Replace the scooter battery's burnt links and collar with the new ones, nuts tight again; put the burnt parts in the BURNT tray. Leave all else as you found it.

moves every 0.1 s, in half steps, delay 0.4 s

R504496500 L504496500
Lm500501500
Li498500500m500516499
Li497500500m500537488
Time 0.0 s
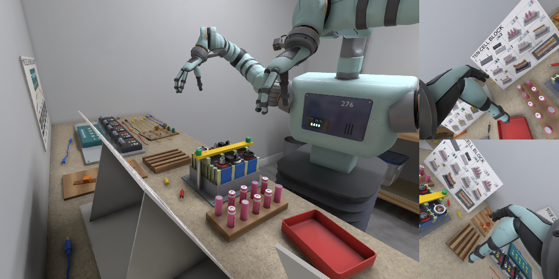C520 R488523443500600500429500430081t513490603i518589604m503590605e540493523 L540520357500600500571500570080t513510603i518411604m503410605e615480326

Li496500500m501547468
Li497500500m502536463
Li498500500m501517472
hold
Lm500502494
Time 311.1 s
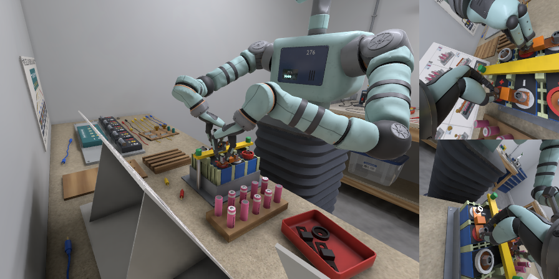C520 R512565416499600501597501478001t514530604i515550605m505538553e499526489 L517565387500600499597499478001t515470604i514450605m505462553e607539362

R504500504498612500500 L498498504500614500500
R504498504498612500500e532540505 L500498506500612500500
R504498502498604500500 L502498504500606500500
R504498502498568500500t505515494i501486495 L502496504498570500500
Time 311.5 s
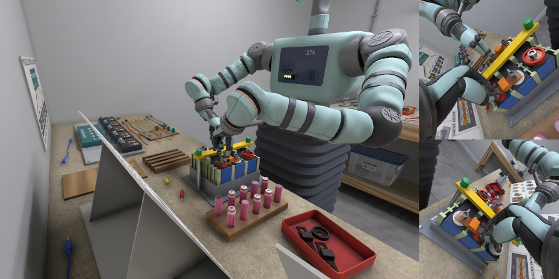C520 R511565416499600501547501412001t513530604i515551605m505538553e501534507 L516565387500600500547500412001t515470604i514450605m505462553e596531362

R502498500500530502500 L502496502498530500500
L502498502
R504498500
R504498500500500500500
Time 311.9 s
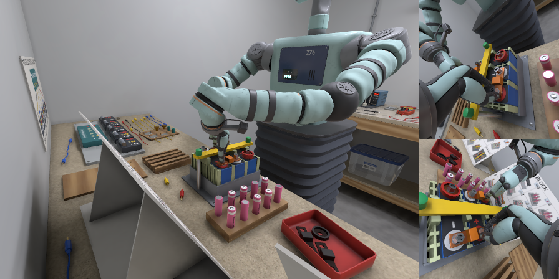C520 R512565417500600500466500406001t513531604i515551605m505538553e507542509 L516565388500600501466501406001t515470604i514450605m505462553e577519372

Rt502514495
Rt501511496i501489496 Lt498490496i501511496
R502496498500498500500t500504499i500496499 L504496500t499496499i500504499
R502496498500490500500t500499500i500501500 L506494500500490500500t500501500i500499500
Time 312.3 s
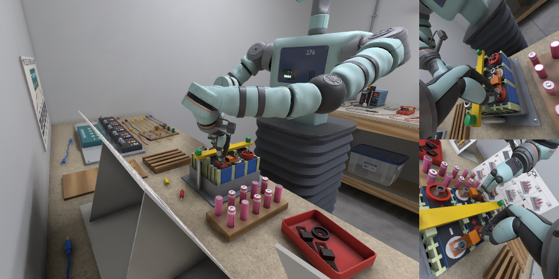C520 R512565417500600500454500411001t515531604i513551605m505538552e509543507 L516565388500600500454500411001t516470604i514450605m505462553e574516375

R502496498500452500500i500502500 L506496500500450500500t500501500i500499500
R504496498500412500500t501499500i500502500e467464521 L504496500500408500500t500502500i500498500
R504496498500396500500t500498500i500502500 L504496500500390500500t500501500i500497500
R502496500500394500500i500503500e472462489 L504498500500388502500t501502500i500496500e589558461
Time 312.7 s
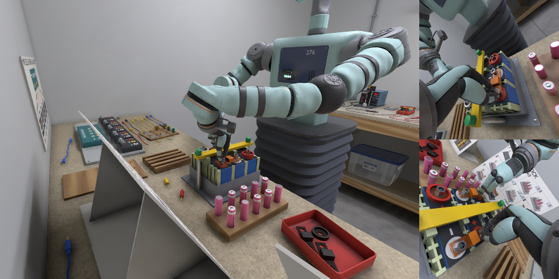C520 R512565417500600500456500410002t514530604i513551605m505538552e509543507 L516565388500600500455500411002t515471604i514450605m505462553e574517375

R500496500500394500500t499498499i500502500 L504498498500388502500i500498500
R500496500498392498500t500499499i500499500e486470446 L504498500502386502500t501501499e575542481
R500496500500392498500 L504498502502388502500t499502500m500501504
R502496500500392500500t498501500i500499500m500498510 L502498502500388502500t497497500i499502500m500501510e542532504
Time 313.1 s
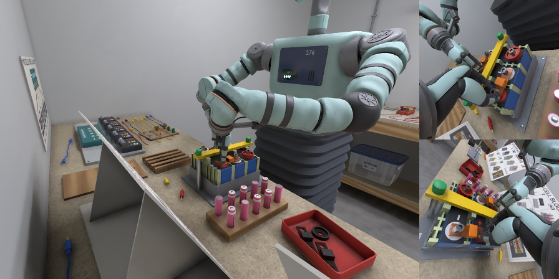C520 R512565416499600501519501402006t516527605i513554605m505538552e503536510 L516565388501600499522499402007t515474605i514447605m505462553e588525364

R502496500500394500500t498502501i500497501 L502498500500388500500i499504500
R502494500500402500500t498502501 L500496500500396502500t498495500i499504500e499534530
R502496502500440500500t499503500i500495500m500501503 L500496502500436502500t499495500i500505500
Rt499502500 Lt501497499i500502499
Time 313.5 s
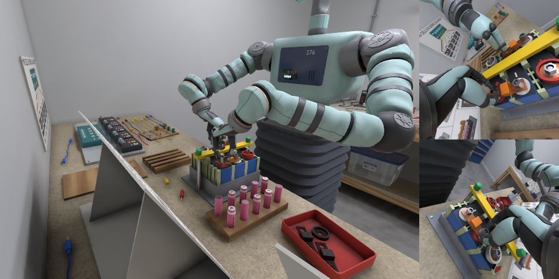C520 R512565416500600500585500448008t515526604i513554605m505538553e499529500 L516565387501600499589499453009t515476604i514445605m505463555e604534360

R502496504500498502500t500508498i501491497m500500499 Lt502493498i501506498m500500499
R502496504500506500500t501514496i502486495m500500497 L502498504498506500500t503487495i502512495m500500497
R502498502500544500500t502517494i503484494 L502498502500546500500t503484494i502514494
R502498502500586502500m500500497 L502498502500590498500t502488496i502511496m500500497e501466470
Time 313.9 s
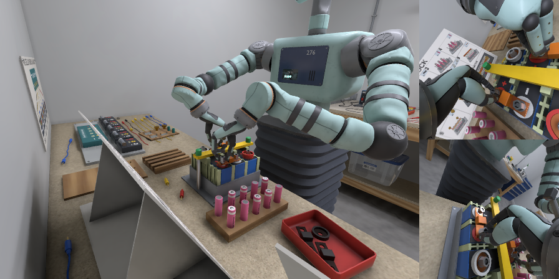C520 R512565416500600500600500502004t513528605i513551606m505536562e499522484 L516565387500600501599500512003t511472605i513449606m505463562e606541364

R500498504500604500500t503517494i503484494m500500497e499542582 L500496502500608498500m500500497
R500498504500606498500 L500496502500612500500t501488496i502513496
R500498504500606500500m500500497 L500496502500612502500t502486495i503514495m500500497e446468506
R502498504498606500500e512528560 L500496502502614500500t502485495i503515494
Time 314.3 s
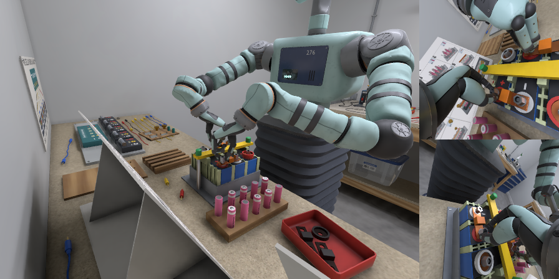C520 R512565416499600500598501479001t512529605i514549605m505537560e499524487 L517565387500600500599500487001t512471604i513450605m506463560e607539362

R502498504498606500500 L502496504502614500500m500500497
R502498502500608500500t505516494m500500498e521532521 L502496504500612500500
R504498502500608500500 L502496502500612500500
R504498502498600502500t505512496i501488496 L504496502500604500500t502489496i501511496m500500499
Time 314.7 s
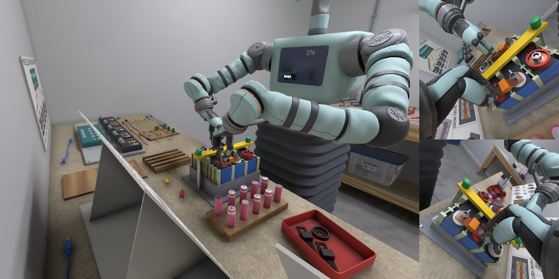C520 R512565416499600501551501414001t511530604i515549606m506537556e499531505 L516565387500600499555499417001t512471604i514450605m506463557e600531360

R502498502498560502500t501504499i500496499m500500501 L504496502498562500500t500496499i500504499
R504498500500512502500t500499500i500501500 L504496502498512500500t500501500i500499500m500500501
R504498498502454502500t499499500i500501500e486484511 L504496500498454500500i500499500
R504498500502410500500t500498500i500502500 L504498498498408500500t500501500i500498500
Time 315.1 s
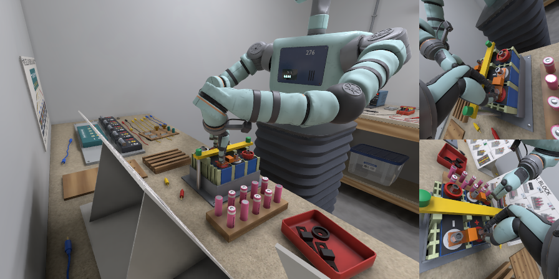C520 R512565416501600500473500404001t511530604i515549606m506537554e503537510 L516565388500600501473501404001t512471604i515451605m506463554e581521368

R502498500500392500500t500498500i500502500 L504498498500390500500t500502500i500497500
R500496500500390500500t501495500i500504499m500500501e475464485 L504498500500388502500t500503500i500497500e589554459
R500496500500390500500t501495500i499504499m500500504 L502498500500386502500
R502496500500388498500t502497500i499503499m500500505 L502496500502386502500
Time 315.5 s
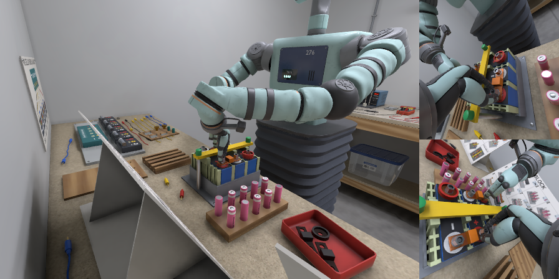C520 R512565416500600500481500402004t511528605i515552606m506537555e504539509 L516565388500600499480499402004t512473604i515449605m506463555e578519370

R502494500500388498500m500500505e495474422 L504496500502388502500t501501500m500500503e562532490
R502496500500388498500t501504500i499498500m500500504 L504498500500388502500t501496500i498501500m500501507
R502496500500388500500t501506500i500493500 L502498502500388502500t501494500i498503500e519532515
R502496500500396502500 L500496502500396502500
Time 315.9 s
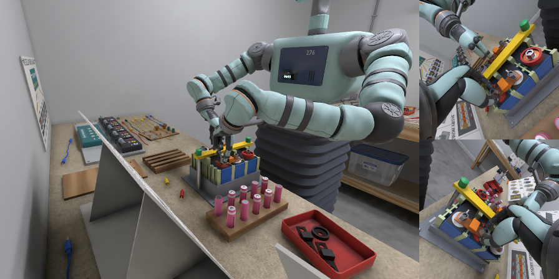C520 R512565416499600501560501420010t511523605i514556605m506537558e499530507 L516565387501600499561498421008t511476604i514446605m506463555e597529360

R500496500500438502500t500505500i500496500 L500496502500438502500t500498500i500504500
R500498502t500501500 L502496504500480502500i500502500
R502498504500496502500t500506498i500494498m500500499 Lt502494498i501504499
R502498504500506500500t501512495i502487495m500500497 L500498504500506500500t503488496i502510496m500500498
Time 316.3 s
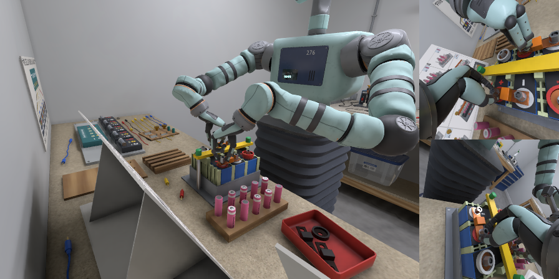C520 R512565416500600500600500493006t513526605i513553605m506536562e498523489 L516565387501600500600499494004t512473605i513447605m506464561e607536360

R502498504500546500500t502516494i503485494 L502498502500546498500t503483494i503515494m500500497
R500498502502590500500m500500497 L502498502498590498500t502485495i502512495e501468474
R500498504500608500500i502486495m500500497 L500498504500608500500t501488496i501511496m500500497
R500498504498612500500 L500496504502612500500t501487495i501512495m500500497
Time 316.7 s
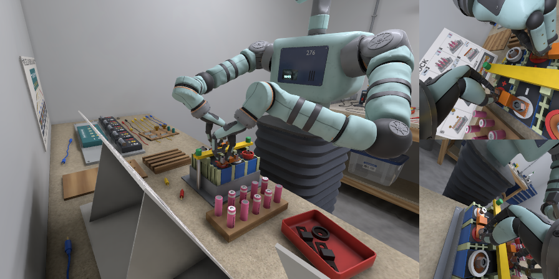C520 R512565416500600499599500511003t513528605i513551605m506537562e499520482 L516565387500600500599500511002t512472604i513449605m506464562e606539362

R500498504500612500500m500500497e505532580 L500496502500612500500t502485495i502514495e446472508
R500498504500612500500 L500496502500614502500m500500497
R502498502498612500500e512526550 L500496502502614500500
R502498502498612500500m500500498 L502496504500614500500m500500497
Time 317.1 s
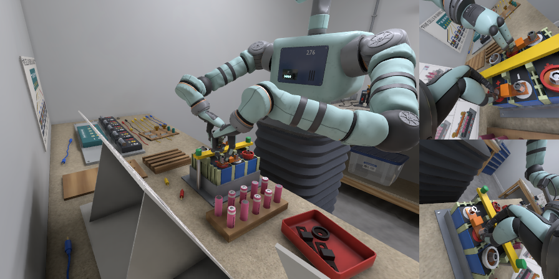C520 R512565416499600500585501447001t512529604i514549605m506537558e498526495 L516565387501600500585499448001t512470604i513450605m506464558e606533358

R504498502498612500500e526538501 L502496504500612500500
R504498502498604500500t503511496i502489496 L502496504500604500500t501489496i502510496
R502496502498564500500t501504499i501496499m500500501 L504496502498564500500t500496499i500503499m500500501
R504496500500514502500t500499500i500501500 L504496502498512500500t499500500i500499500
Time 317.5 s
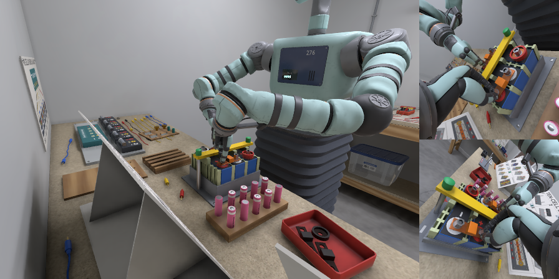C520 R512565416500600501515501401001t512529604i513550605m506537556e499531510 L516565387500600500515500401001t512470604i513450605m506464555e591525361

R504498500500456502500t500499500i500501500 L504496502498454500500t500501500i500499500
R504498500500410500500t500498500i499502500e473464521 L504498500498410500500t500501500i500498500
R502496500500392500500t500498500i499502500 L504498500500392500500t500502499i500497500
R500496500500388500500t500497500i500503500 L504498500500388500500t500503499i500496500
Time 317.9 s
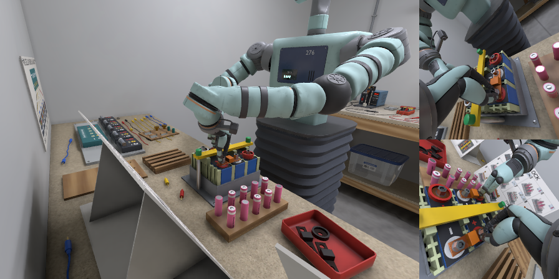C520 R512565416501600500458500409002t512529604i513550605m506537555e504538508 L516565388500600501457500410002t513471605i513449605m506464554e575516372

R500496500498388500500e487474460 L504498498500386500500i500498500e585542467
R502496500498390498500 L504498500500388502500
R504496500500390498500t501499500m500500502 L502496500500388502500t501502500m500500503e560528486
R502496500500388500500t501503500i500497500m499500507 L502498502502390502500t501499501i500501501m499500508
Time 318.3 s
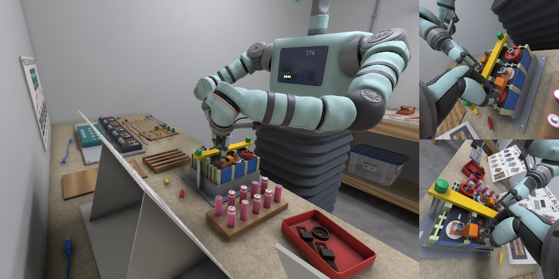C520 R512565417500600501523501403006t512526604i513553605m506537556e499532511 L516565388500600499522499402006t512474604i513447605m506464555e588523363

R500494498500388500500t501504500i500495500 L502498502502390502500t501496501i500503501e518530513
R500494498500398500500 L500496500500396502500i500504500
R502496500500436502500t500504500i500495500m500500501 L500496500500434502500t500495500i500506500
R502496502500478502500t500501500i500497499 Lt501497499i500504499
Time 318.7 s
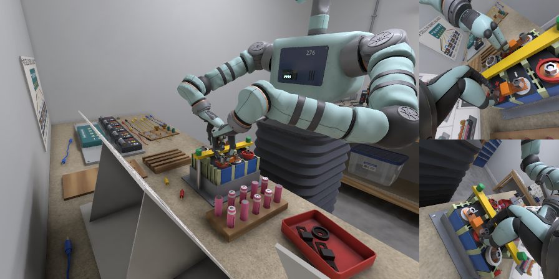C520 R512565416500600500588500453009t512524604i513555605m506537557e497526499 L516565387501600499589499454009t512476604i513445605m506464556e604531357

Rt501506498i501491497m500500498 L500496504498496500500t501493497i501508497m500500498
R500498504t501512496i502487495m500500497 Lt502488496i502512495m500500497
Rt501513495i502486495 Lt502486495i502512495
R500498504500508500500t502514495i503485494m500500497 L502496502500508500500t501493498i501505498m500500497
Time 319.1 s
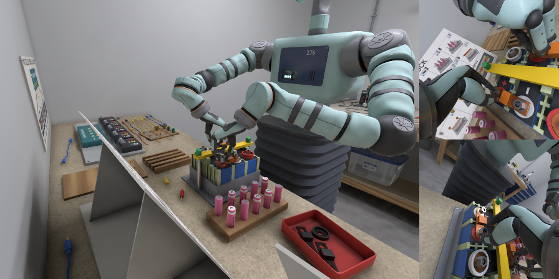C520 R512565416500600500599500512003t513528604i513551606m505537562e499519482 L516565387500600501599500512003t512473605i513449606m505464563e606536360

R500498506500548500500t502513495 L502498504500548498500i501504499
R498498508500590502500m500500497 L500498506500592498500m500500497
R498498508500608500500t503513495e491538592 L500496506500610500500i501507498e487468482
R498498508500612500500e499536590 L500496504500612500500t501492498i501509497m500500497
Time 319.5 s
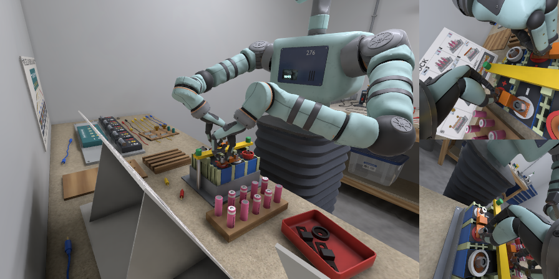C520 R512565416500600500599500511001t512530604i513550605m505537560e499519482 L516565387500600500599500512002t512472604i513451605m505463560e606536360

R498498508500614500500t506511496m500500498e501526584 L500496504502612500500t501491497i502511496
R500498508498614500500e505520570 L500496504502612500500t501489497i502512496m500500498
R502498508498612500500e510522552 L502496504500612502500t500488496i502514495m500500498
R504498506498612500500t507510497m500500498e515528527 L502496504500612502500t500486495i502515494m500500498
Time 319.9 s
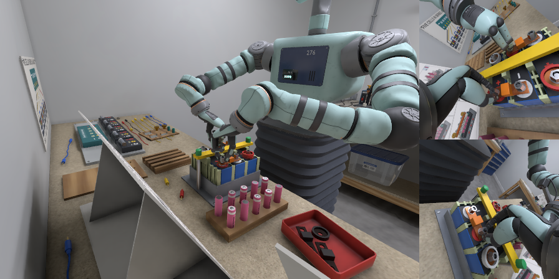C520 R512565416499600501585501447000t509532603i514549605m505537557e497524495 L516565387501600499585499447002t513471604i513450605m505463557e606531356

R506498506498612500500 L502496504500612500500m500499498
R506496504498604500500t505508498i501490496 L502496504500604500500t500490497i502511496
R506496500498564500500t501503499i500497499m500500501 L504496502498564500500t500496499i500504499m500500501
R506496500498514500500t499500499i500501500 L504496500498512500500t500501500i500499500
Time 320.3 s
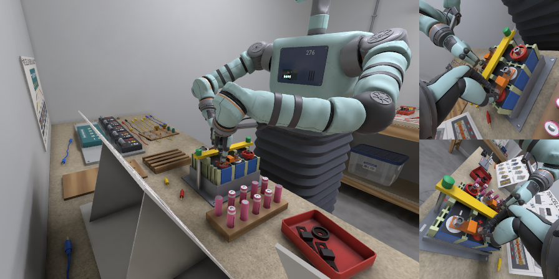C520 R511565417500600502515502401000t510532602i515549605m505537555e498529510 L516565387500600500515500401001t513471604i513450605m505463555e592524360

R508496500500456500500t500499499i500502500e491486514 L504496500498454500500i500498500
R506498498500410502500t500498500i500502500e479466521 L504498500498408498500t500502500i500498500
R504496498498390500500t500497500i500502500 L506498498500390500500t500502500i500497500
R502496500500388500500t501498500e479464485 L506498498500386502500t500503500i500497500e592548453
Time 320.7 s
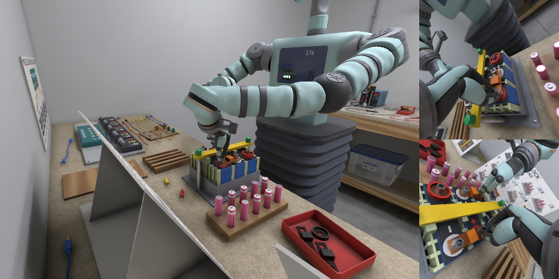C520 R511565417501600500458500409000t510531603i514549605m505537554e501535509 L516565388500600500457500410003t513472604i513450605m505463554e575516372

R502496500500388500500 L504498500500386502500
R502496500500388500500 L502496500500388502500t500501500m500500501
R502496500498388498500e501484422 L502496500502388502500t500501500i499499500m500500502e557524482
R502496500500388498500t503498502i499501500m500500507 L504498502502388502500t500497500i500502500m500500508
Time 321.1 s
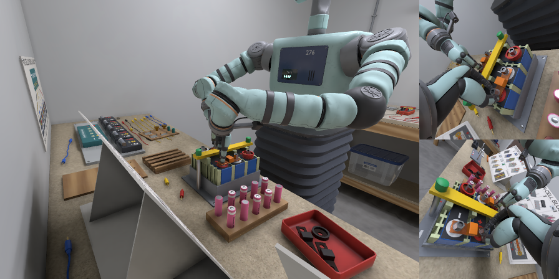C520 R511565417500600501523501403004t510529603i514553605m505537555e498529511 L516565388501600499522499403007t513474604i513447605m505463555e588522362

R502496502500388500500t502500502 L502498502500388502500t500495500i500504500
R502494502500396500500m500500506 L500496502500396502500m500500505e497532524
R504496502500438500500t500503501i499500500 L500496502500436502500t500498500i500505500
R504496502500480502500t501502499i500497499 L502496504t501498499i500501499
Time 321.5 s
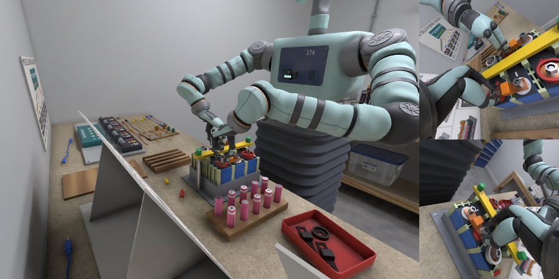C520 R511565417500600500589500454005t511528602i514554605m505537555e496524499 L516565387501600499589499454009t513476604i513445605m505463556e604528356

Rt501508498i501491498m500500499 Lt502492498i501506498m500500499
R502498504500506500500t501511496i501488497m500500497 L500496504500506500500t502487496i502511496m500500497
R502498504500546500500t501507498i501492498 L502498504500546500500t502484495i502514495
R502498504500590502500t500508498m500500497 L502498502500590498500m500500497
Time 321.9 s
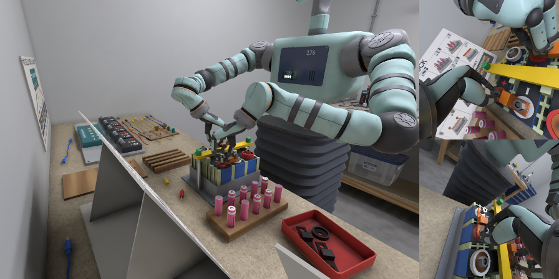C520 R512565416501600500599499511005t512528604i513554605m505537562e498518482 L516565387500600500599500511004t512473605i513449605m505463562e606534359

R500498504500610500500t501509497i501493498m500500497 L500496502500610500500i503515495m500500497
R498498504500614498500t502511496i501491497 L500496502500612500500i503515494e468476501
R498498502500612500500t503512496i501490497m500500497e499522580 L500496502502612500500m500500497
R500498502498614500500t503513496i502488496 L500498502502614500500
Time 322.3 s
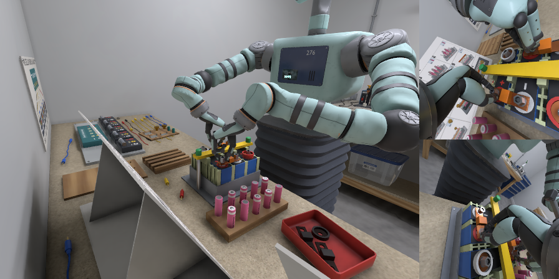C520 R512565416499600500599501488001t512530604i513551605m505537559e497519486 L516565387501600500599499487001t512471604i513450605m505463560e606532357

R502498502498614500500t503513495i502486495m500500498e508520552 L502498502500614500500
R502498502498612500500m500500498 L502496502500612500500m500500498
R502498502498612500500m500500498 L502496502502612500500
R502498500498604500500t502510496i502490496e525542479 L502496502500604500500t502489496i501511496
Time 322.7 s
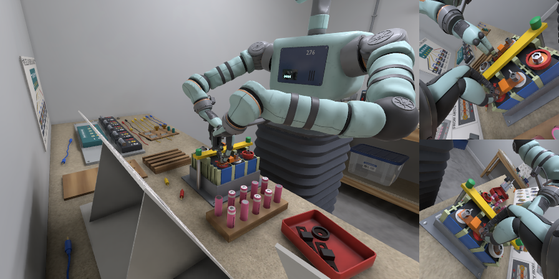C520 R511565417499600502556502417001t512531604i513552605m505537556e496524505 L516565388501600500555499417001t512471604i515451605m505463556e600526356

R500496500498564500500t501504499i501497499m500500501 L502496502498564500500t501496499i500504499m500500501
R502496500500514502500t500501500i500501500 L502496500498512500500t500501500i500499500
R502498500502454502500t500499500i499502500 L502496500498454500500t499501500i500499500
R502498498502408500500i499503500 L504498500498408500500t499502500i500498500
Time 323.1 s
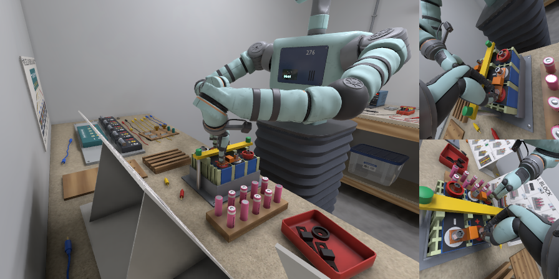C520 R512565417500600500474501403001t512531604i513551605m505537554e498530511 L516565388500600501473501404001t512471604i515451605m505463554e581518366

R502498498500392500500t500498500i500503500 L504498498500390500500t499502500i500498500
R500496498498388498500e484468487 L504498498500386502500t500503500i500497500
R502494500498388498500 L504498498500386502500
R502494500498388498500 L504498500502388502500m500500501e575526469
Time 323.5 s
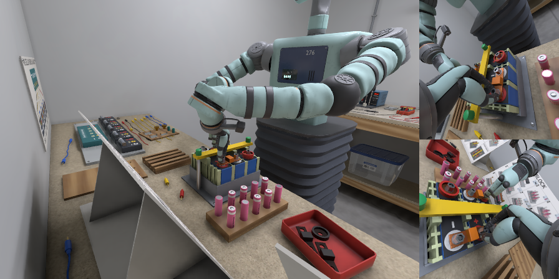C520 R512565417500600501481501402004t512529604i513553605m505537555e499531510 L516565388500600499480499402004t512473605i514449605m505463555e578516369

R502494500500388498500t500497500m500500502 L504498502502388502500t501501500i499499500m500500504
R504494498500388498500t501502500i500499500m500500507 L504498502500388502500t501496500i498501500m500500507e538520493
R502496498500388500500t501504500i500497500m500500507 L502496502500388502500t501494500i499504500
R500496500500396500500 L500496502500396502500
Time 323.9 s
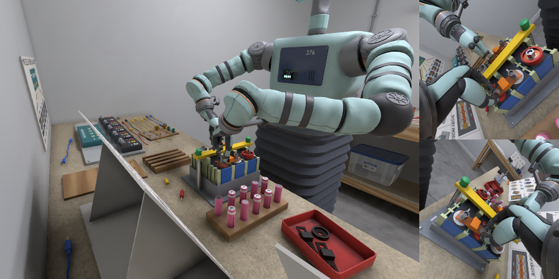C520 R511565417499600501561501421006t512527604i513555605m505537555e495524508 L516565387501600499561498421009t511476605i514446605m505463556e597524357

R502496502500436500500i500497500 L500496502500436502500t500499500i500505500m500500501
Rt500500501i499500500 L502496504t501496499i500502499
Rt500505498i500496499 L502496504500496500500t501491497i501506497m500500498
R500496504502508502500t501512496i501491497m500500497 L502498504500506500500t502486495i502511495m500500497
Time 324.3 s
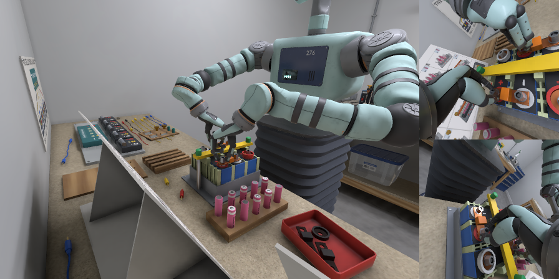C520 R512565416500600500600500495004t513529604i513554605m506537561e496519489 L516565387501600500600499494005t512473605i513448605m505463562e606529355

R502496502502546502500t502516494i503486495 L502498504500548500500t502486495i502512496
R502498502500590500500t502511496i502489497 L502498502500592498500m500500497e505472482
R500498504498608500500t501507498i501494499m500500497e489534592 L500496502500608500500i502512496
R500498504498612500500i500495499 L500496502500610502500t502486495i503515494m500500497
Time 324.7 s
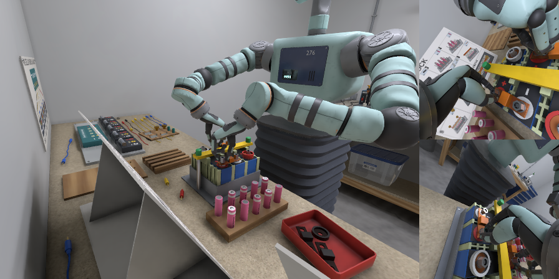C520 R512565416500600500599500512002t513530604i513553605m506537562e498517482 L516565387500600500599500512003t512472604i513450604m505463562e605531357

R500498504500612500500t501508497i500493497m500500497 L500496502500612500500
R500498502500612500500t502510497i501491497m500500497e498510566 L500496502500614500500i502514494m500500497
R500498502498612500500t502511496i501489496 L502496504502614500500
R502498502498610500500t502513496i502487496m500500498e513524524 L502496504502612500500
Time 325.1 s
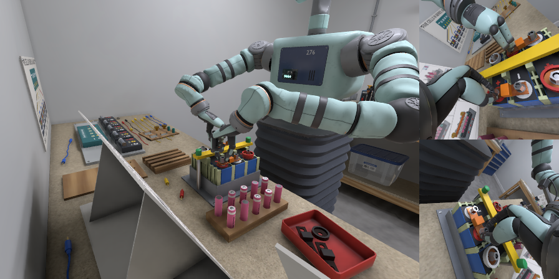C520 R512565417499600501585501447001t512531604i514552605m506537558e495521496 L516565387501600500585499448001t512471604i513450605m505463558e605526354

R502498500500612500500t502514494i502486495m500500498 L502496502500614500500m500500498
R502498500498606500500t502511496i502490497 L502496502500606500500t501489496i502510496
R500496500498564502500t501504499i501497499m500500501 L502496502498564500500t500496499i501504499m500500499
R500496500500512502500t501500500i500501500 L502496502498512500500t500501500i500499500m500500501
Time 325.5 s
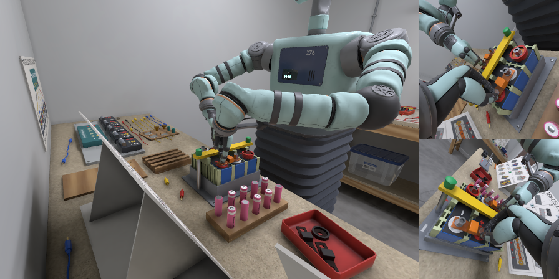C520 R512565417500600501516501401001t513531604i513552605m506537555e495524511 L516565388500600500515500401001t513471604i513451605m506463555e591521359

R502498498502454502500t500499500i499502500 L504496500498454500500t499501500
R502498498502410500500t499499500i499503500 L504498500498408500500t499501500i499498500
R502498500500392500500t500498500i500503500e478462509 L504498498498390500500t499502500i499498500
R500496500498388500500t499499499i500502500 L504498498500388500500i500497500
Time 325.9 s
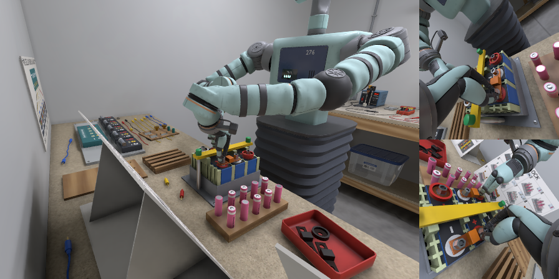C520 R512565417500600500458500409002t513530604i514552605m506537554e499530509 L516565388500600501457500410003t514472604i514450605m506463554e575514372

R500496498498386498500 L504498500502388502500
R500494498500386498500t500499500e500488438 L504496500500388502500i500499500e575522469
R502494498500388498500t500496500m500500502 L504498500500386502500t501502500m500500502
R504496500500388498500t500500501i500499501m499500507 L502496502502388502500t501497500m500501507
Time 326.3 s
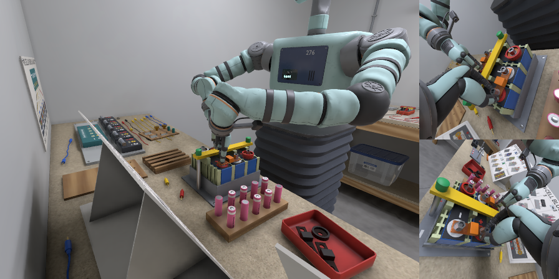C520 R512566417499600501522501403005t513528604i513555605m506537555e495524511 L516565388501600499522498402006t512474604i513448605m506463555e588519361

R502496500500388500500t500503501i500494501 L502496504502390502500t500495500i500503500e514524507
R500494500500394500500i500496500 L502496502500396502500t500495500
R502496500500434500500t500504500i500493500m500500502 L500496502500436502500t500501500
R502496500500478500500t501504498i501495498 L500496502500478502500i500503501
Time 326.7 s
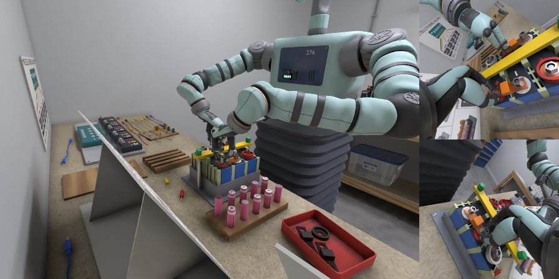C520 R512565417500600500589500454008t513526604i513556605m506537556e494520500 L516565387501600499589498454008t513475604i513446605m506463556e604524353

Rt501510496i502490496m500500498 Lt501501500i500503501
Rt502515494i503485494 Lt501498500i500499500
Rt501515494i502485494m500500497 Lt501493498i501504498
Rt501514495m500500497 Lt502486496i502509496m500500498
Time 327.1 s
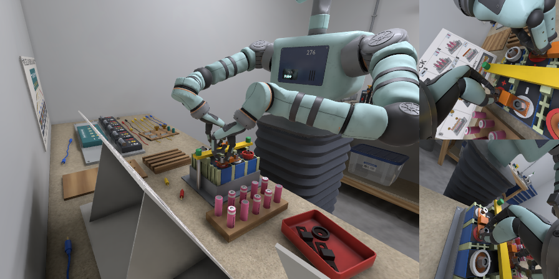C520 R512565416500600500599500513003t513529605i513552606m505537562e497516482 L516565387500600501599500511004t512473605i513449605m506464562e605528355

Lt502485495i502511495m500500497
R500496504m500500497 Lt501491498i501506498
Lt501493498i500504499m500500497
Lm500500497
Rt502514495m500500498
